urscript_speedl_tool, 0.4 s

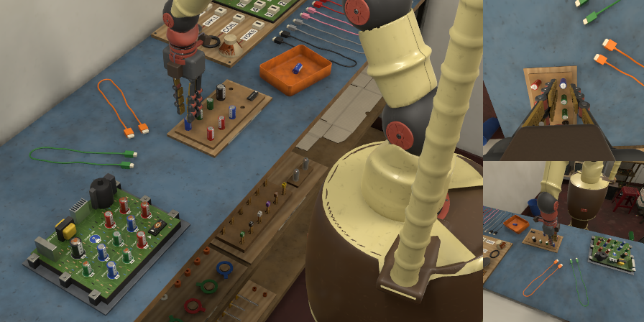R -124 1121 1370, 1 100 1, -84 0 55, 28. Camera 1961, 1 69 73, 100 -1 0

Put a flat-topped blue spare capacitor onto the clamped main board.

speedl(in_tool([0.000, 0.000, 0.082, -0.01, 0.01, -0.02]), a=5)
rq_move(255)
